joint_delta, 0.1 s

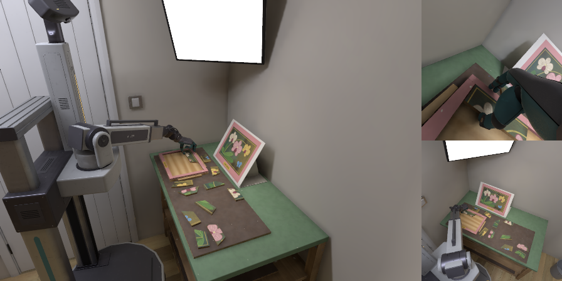R joints -50 72 97 -42 -41 62, 539 462 48, 15 3 -99, 97 20 15, 58, tips 15 11 122, 24 84 123, 7 84 123, -8 28 66, -17 31 58. Torso joints 706. Base. Camera 377 -1110 868, 18 89 -42, 98 -20 0

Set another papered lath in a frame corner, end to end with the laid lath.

R501500501499502500497t500500500i500496500m500500500l501500500 B500500500
